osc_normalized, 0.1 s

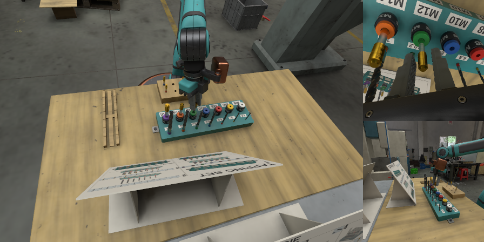R 418 -146 106, 24 8 -97, -34 94 -1, 23. Camera 751 -438 627, -46 33 -83, 45 89 11

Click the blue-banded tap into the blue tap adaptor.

[-0.020, -0.004, 0.074, 0.000, 0.000, 0.000, 0.59]
